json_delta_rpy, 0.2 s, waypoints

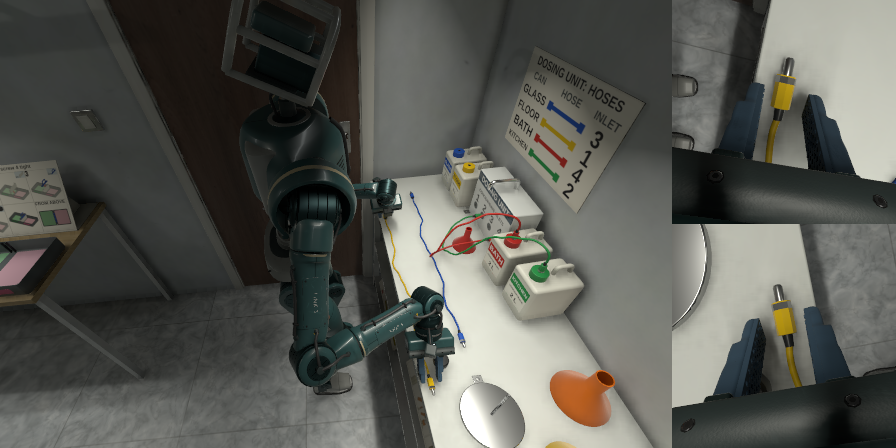R 276 -441 29, -4 -51 -86, -100 9 -1, 31. L 329 179 30, 12 41 -90, 99 -8 9, 31. Base. Camera 51 -711 875, 6 72 -69, 98 -16 -7

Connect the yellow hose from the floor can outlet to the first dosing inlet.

{"right": {"position": {"x": -0.4, "y": -2.2, "z": -13.0}, "rotation": {"roll": 0.1, "pitch": 0.3, "yaw": 0.2}}, "left": {"position": {"x": 1.0, "y": 2.1, "z": -12.0}, "rotation": {"roll": 0.3, "pitch": 2.9, "yaw": 0.0}}}
